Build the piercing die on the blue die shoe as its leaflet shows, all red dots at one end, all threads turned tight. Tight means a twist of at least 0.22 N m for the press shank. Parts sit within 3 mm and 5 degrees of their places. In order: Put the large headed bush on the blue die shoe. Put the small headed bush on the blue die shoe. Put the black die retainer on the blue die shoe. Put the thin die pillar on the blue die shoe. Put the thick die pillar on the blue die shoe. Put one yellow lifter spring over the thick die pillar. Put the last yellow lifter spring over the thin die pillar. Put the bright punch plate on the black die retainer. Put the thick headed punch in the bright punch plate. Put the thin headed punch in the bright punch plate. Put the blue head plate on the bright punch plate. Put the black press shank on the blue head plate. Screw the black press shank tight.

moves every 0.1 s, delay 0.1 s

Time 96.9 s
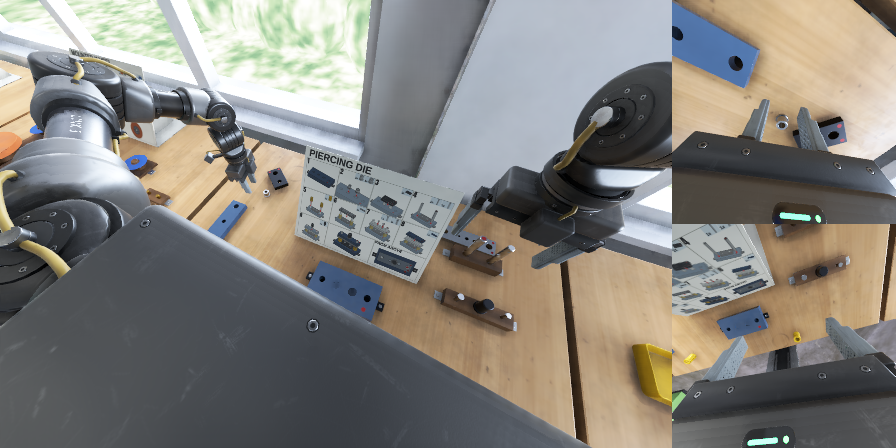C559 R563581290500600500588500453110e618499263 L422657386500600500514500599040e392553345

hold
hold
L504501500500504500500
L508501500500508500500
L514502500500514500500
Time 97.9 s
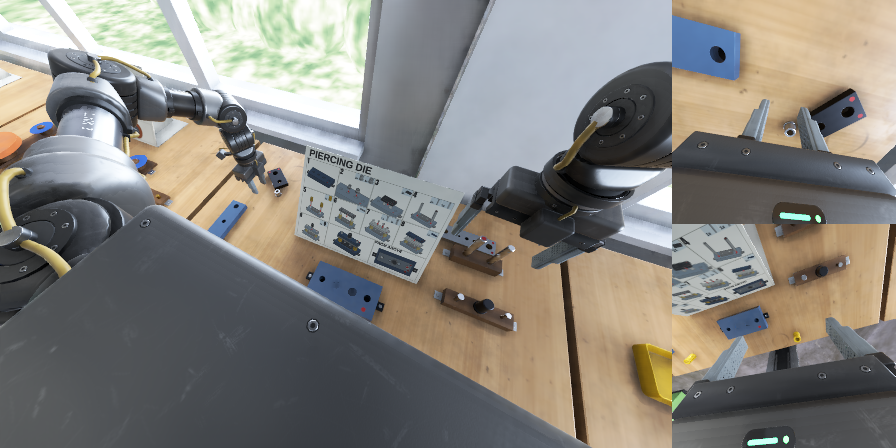C559 R563581290500600500588500453110e618499263 L431659386500600500545500589040e399553349

L520503500500520500500
L520503500500520500500e513503506
L520503500500520500500e514504507
L519504500500520500500
L515509501500516500500
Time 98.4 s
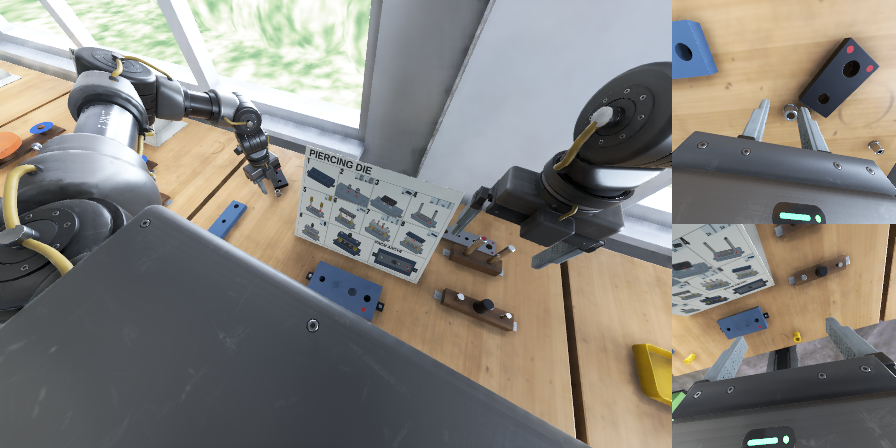C559 R563581290500600500588500453110e618499263 L440661386500600500571500570040e405554353

L510515500500510500500
L505517500500505500500
L502514500
L500508500
hold
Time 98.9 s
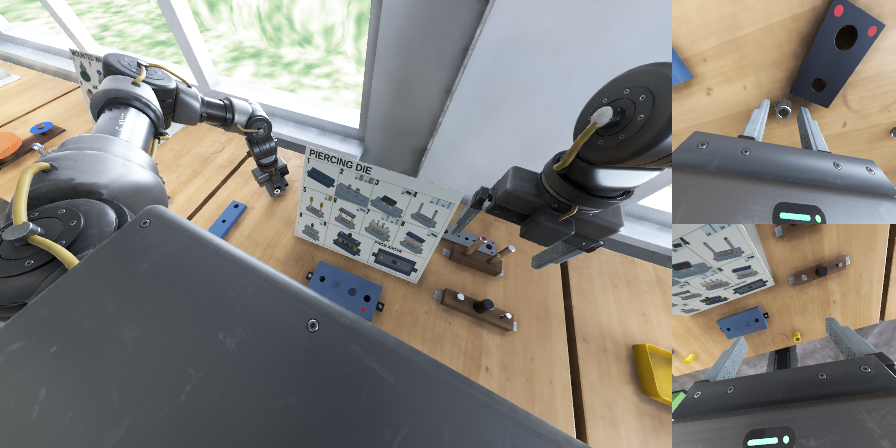C559 R563581290500600500588500453110e618499263 L444667386500600500580500560040e409558354

hold
L501499500500500500460
hold
hold
hold
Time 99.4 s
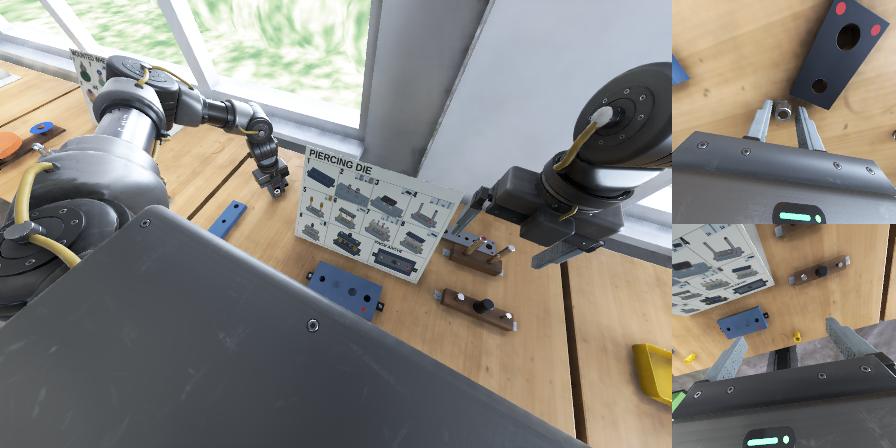C559 R563581290500600500588500453110e618499263 L444667386500600500580500560019e410558354

hold
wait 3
L500492499
L500482499
L501465497
L503453493
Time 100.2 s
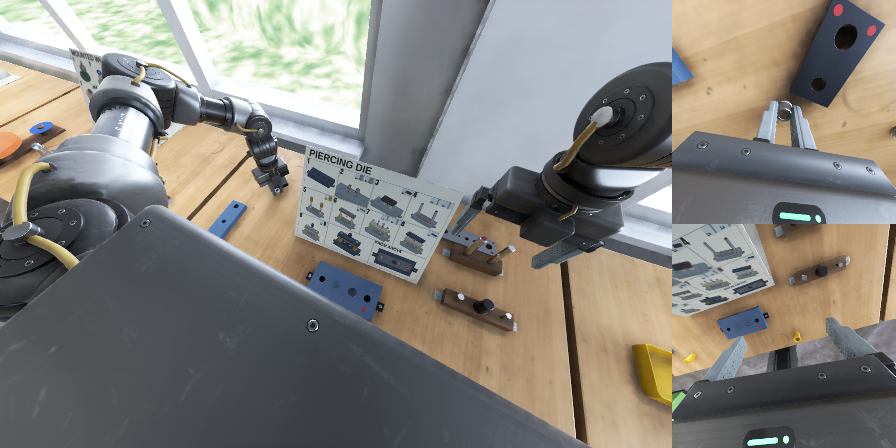C559 R563581290500600500588500453110e618499262 L444663386500600500580500560019e407555353

L508448483
L513452473
L518465461e491481495
L522477453e497486498
L525491446
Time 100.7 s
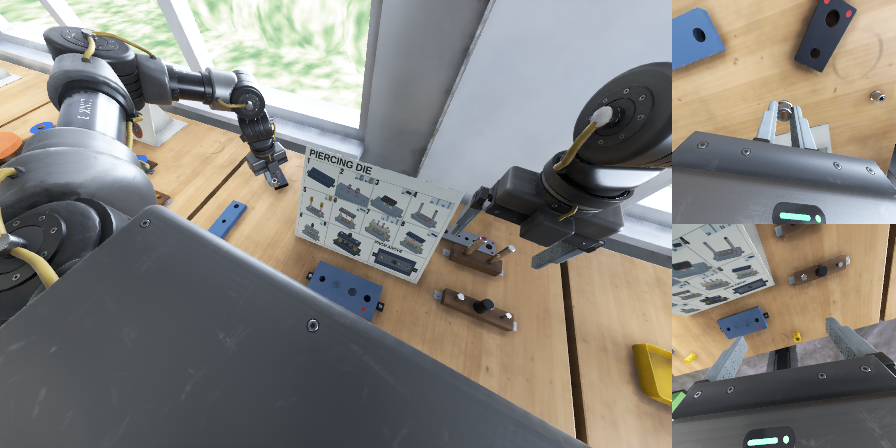C559 R563581290500600500588500453110e618499263 L450642375500600500580500560019e401544351

L527499444
L528504443
L528505444
L530505445e537503515
L531506445
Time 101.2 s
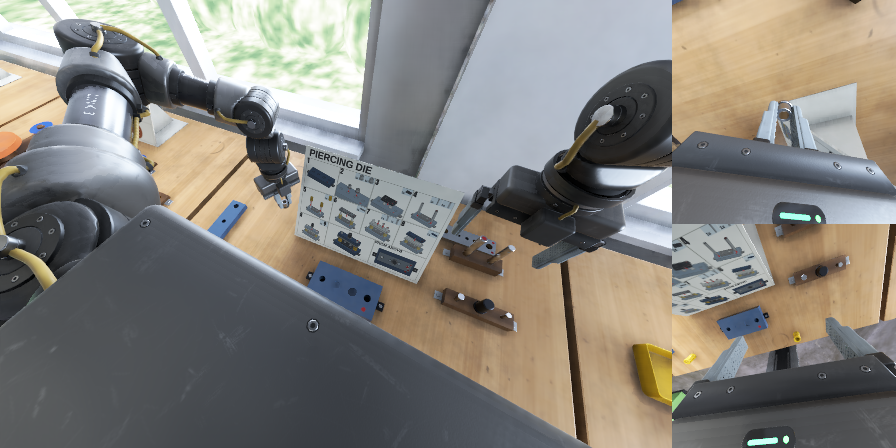C559 R563581290500600500588500453110e618498263 L462642349500600500580500560019e411546355

L534505448
L536506449
L538504451
L539505452e582509506
L541505454
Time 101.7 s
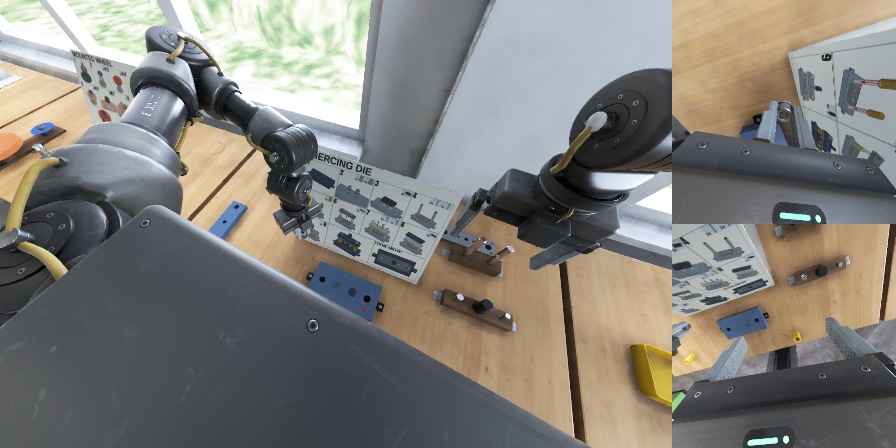C559 R563582290500600500588500453110e618499263 L479646325500600500580500560019e442551362

L543505455
L544504456
L543506457e584502476
L541507459e578497472
L539509462e569499469
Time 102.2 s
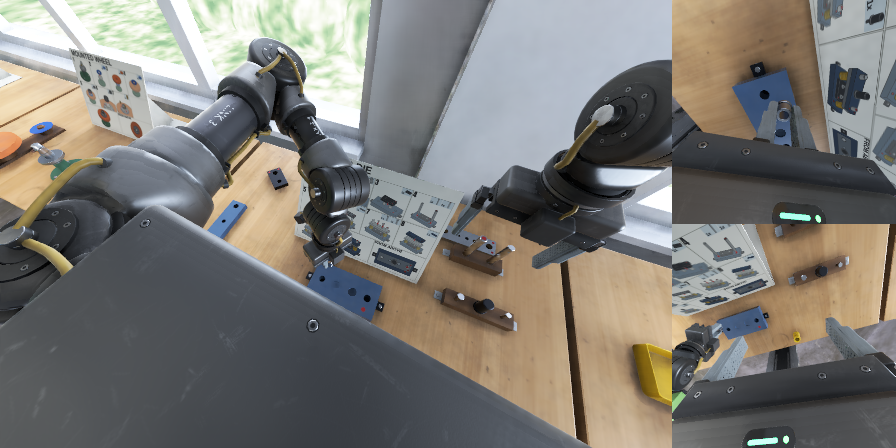C559 R563581290500600500588500453110e618499263 L499648305500600500580500560019e483553354

L532514467e550513472
L525518475e533520478
L514519485
L505518494
L500512500
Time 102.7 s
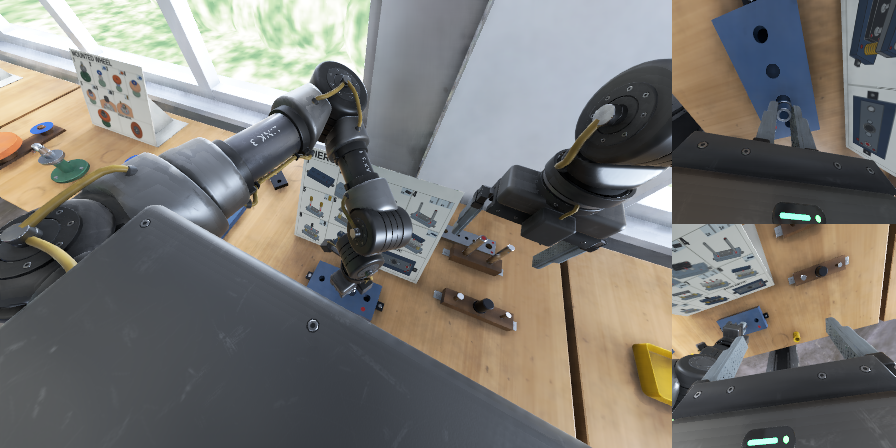C559 R563581290500600500588500453110e617499263 L512655293500600500580500560019e498560346

L499507501
L500503500
hold
hold
hold
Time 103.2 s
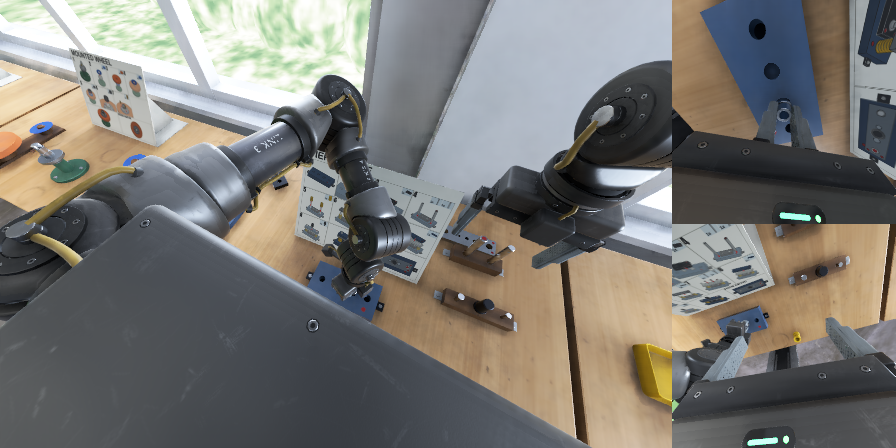C559 R563581290500600500588500453110e618499263 L512658293500600500580500560019e498562346

hold
L500503500
L500505499
L499508499
L499508500
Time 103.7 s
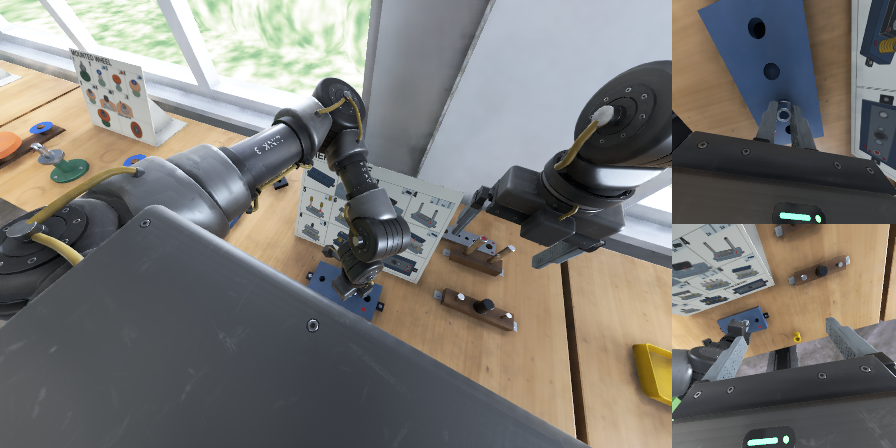C559 R563581290500600500588500453110e618499263 L512659292500600500580500560019e497563345

L500507500
L500503500
hold
hold
L500501500500500500513
hold
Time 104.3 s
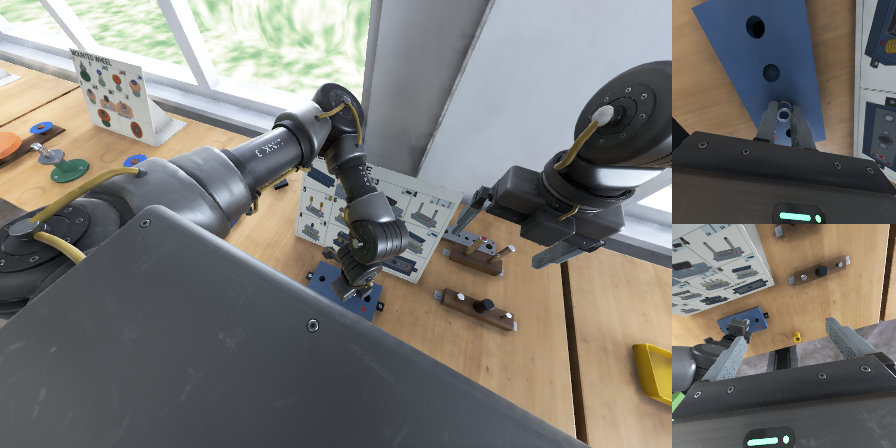C559 R563581290500600500588500453110e618499263 L512661292500600500580500560019e497565345

hold
hold
hold
hold
L500491500
L500480500501500500504
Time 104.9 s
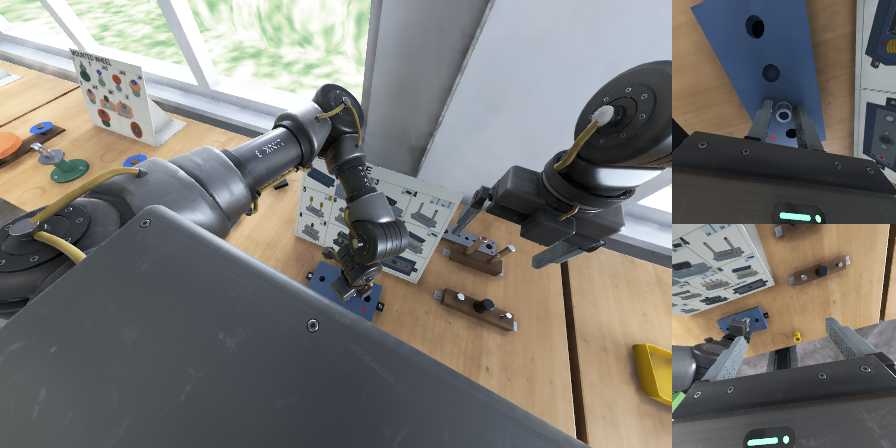C559 R563581290500600500588500453110e618499263 L512660292500600500580500560032e497565345

L500463500
L500451500500500500500
L500441502e501440500
L499438505e494434500
L499438512e481432504
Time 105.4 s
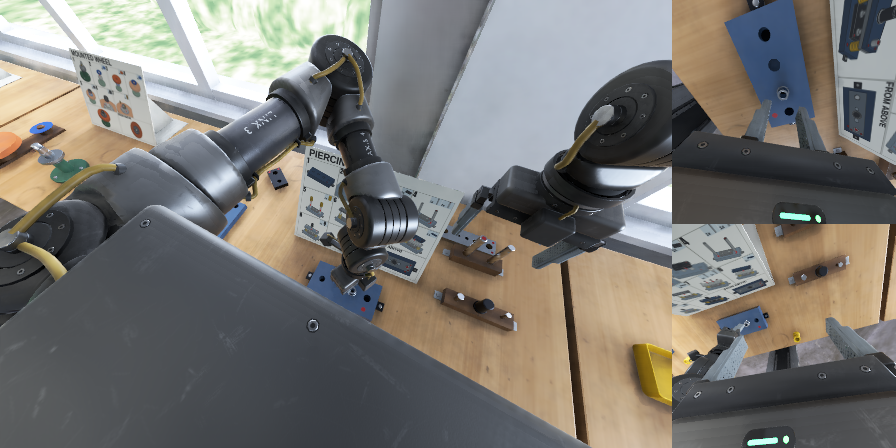C559 R563581290500600500588500453110e617498263 L512637293500600500580499560036e498541346

L498441521
L497449533
L497455543
L497465552
L496472557
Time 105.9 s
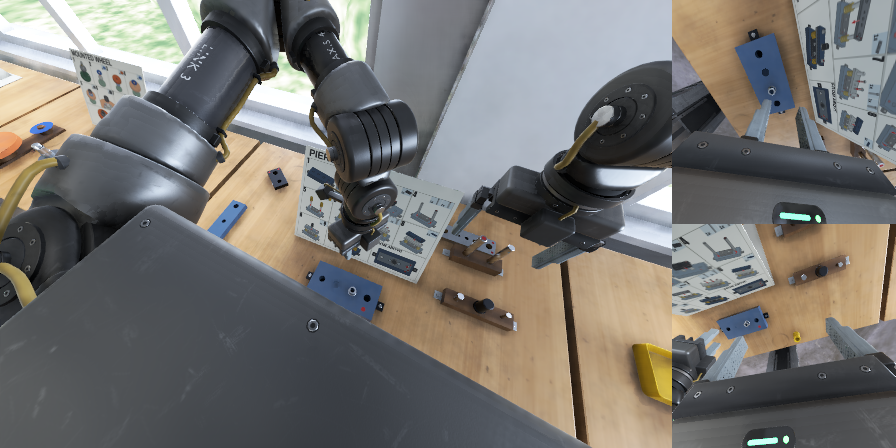C559 R563581290500600500588500453110e618499263 L511614309500600500580500560036e476519352

L496477560
L496480561e453489506
L496480561e461483500
L495481562e468480496
L493480560e473485496
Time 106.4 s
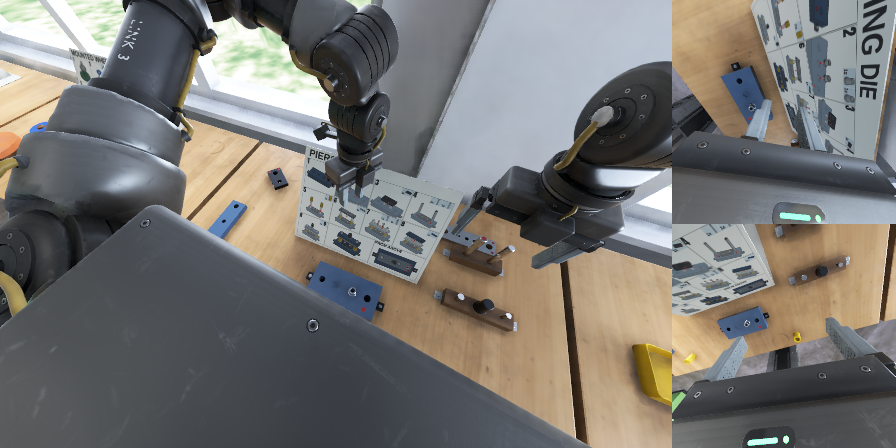C559 R563581290500600500588500453110e618499263 L508604338500600499580500560036e454512354

L491480561e477488496
L488480560e481493497
L486481560e485494497
L483481559
L481480558
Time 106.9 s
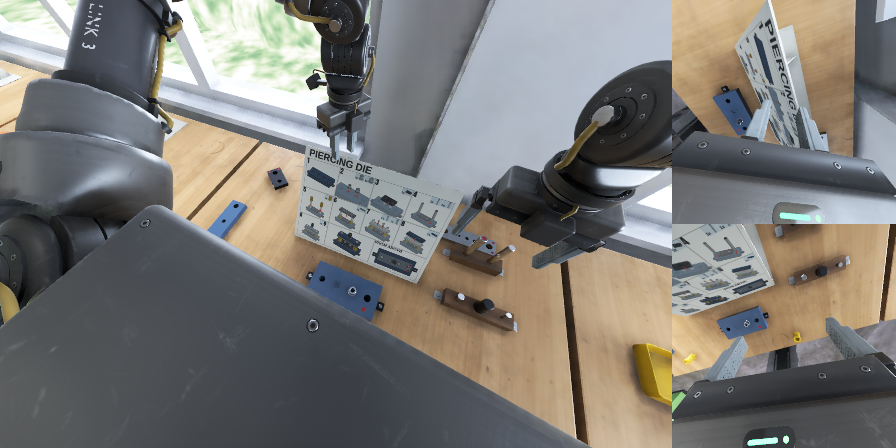C559 R563581290500600500588500453110e618498262 L502595366500600499580500560036e444508353

L479480557
L479481557
L478482557
L478483557
L478490557
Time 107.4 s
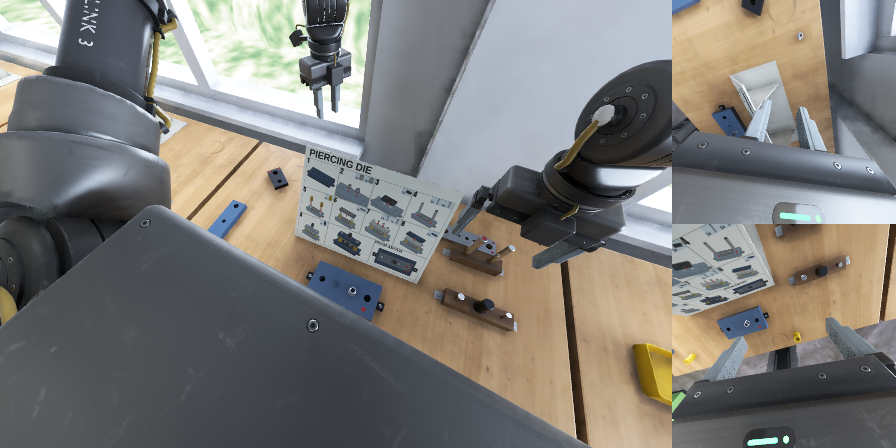C559 R563581290500600500588500453110e618498263 L492586393501600499580500560036e446507352

L479500555
L482519548
L486536538
L491553524
L495561513
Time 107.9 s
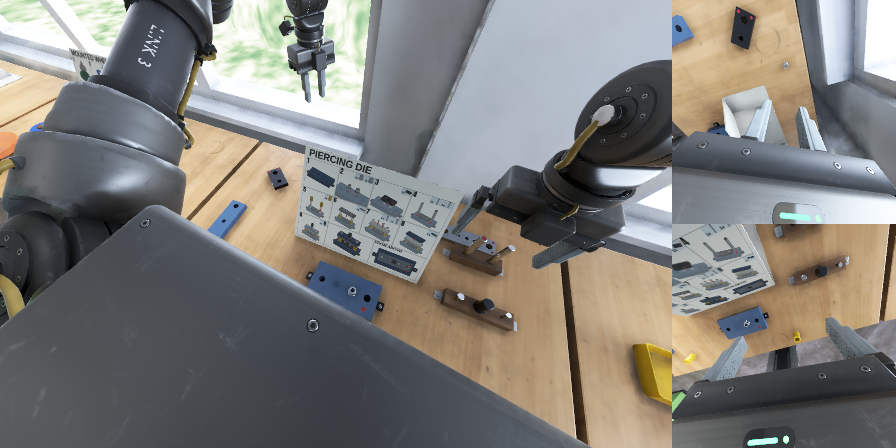C559 R563581290500600500588500453110e617498262 L483595414500600499580500560036e457519356

L499565504
L500566500
L501565499e496544509
L501565500e500547507
L501565500e504550505
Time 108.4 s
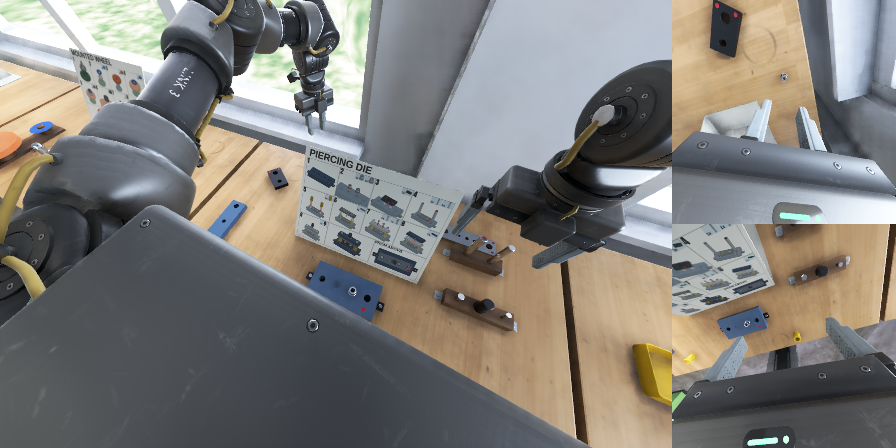C559 R563581290500600500588500453110e618499263 L483626415500600500580500560036e456539361

L500565500e508550501
L500562499
L500558499
L501544500
L501528500
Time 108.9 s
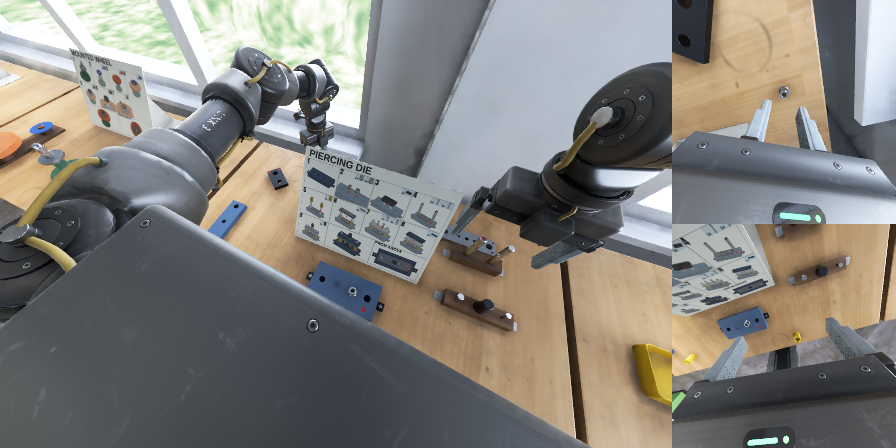C559 R563581290500600500588500453110e618499263 L483654415500600499580500560036e463561360

L501511501
hold
L500500500
hold
hold
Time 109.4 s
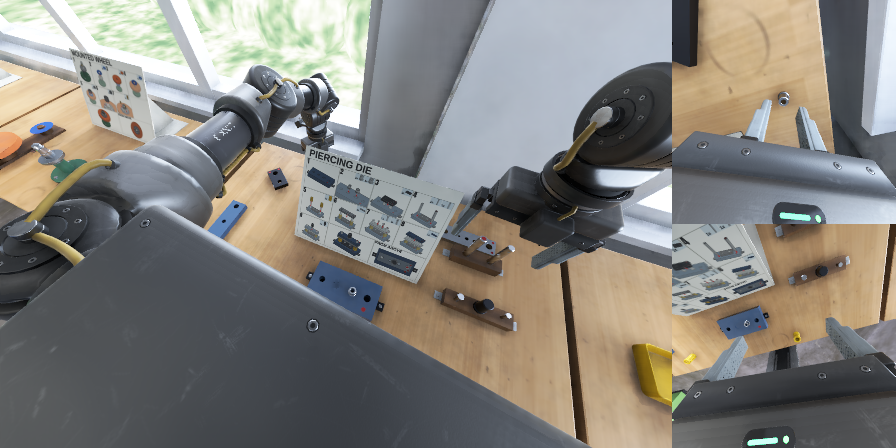C559 R563581290500600500588500453110e618499263 L483657415500600500580500560036e464564359

L500511500
L500521499
L500527499
L500522500
L500513500
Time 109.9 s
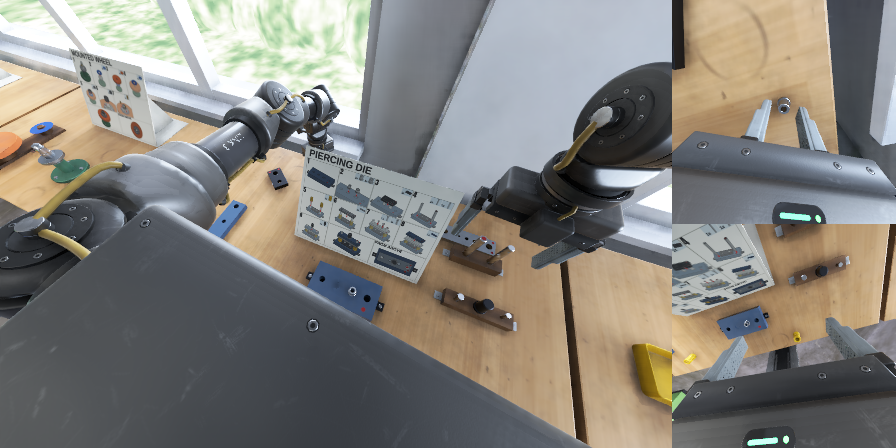C559 R563581290500600500588500453110e618499263 L483666415500600500580500560036e468572356

L500505500
hold
L500500500500500500464
hold
L500500500
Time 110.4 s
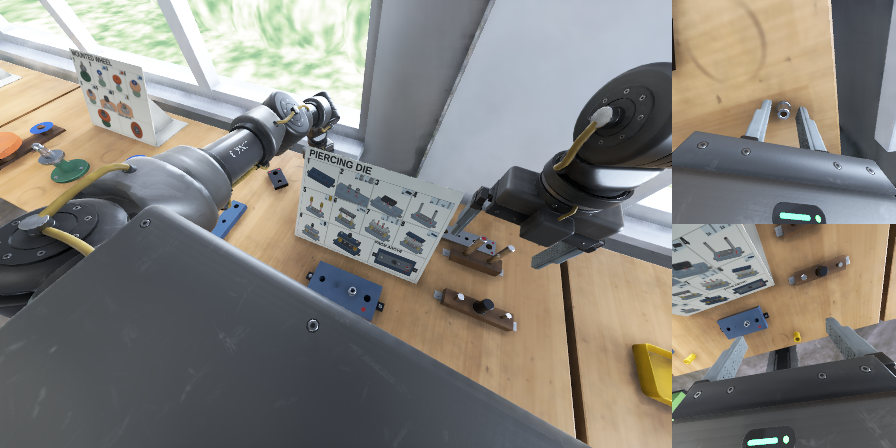C559 R563581290500600500588500453110e618499263 L483667415500600500580500560034e469574356

hold
hold
hold
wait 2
L500492500
L500482500
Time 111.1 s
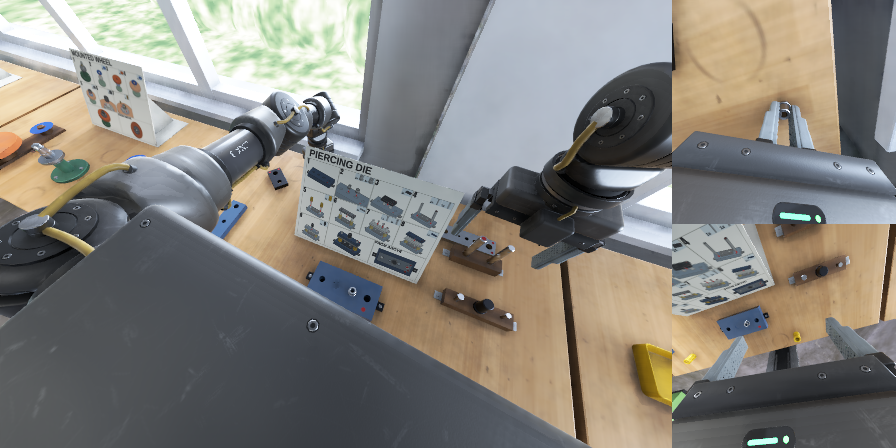C559 R563581290500600500588500453110e618499263 L483667415500600500580500560015e469573356

L500464500
L499450499
L500439500
L499436499
L500437499
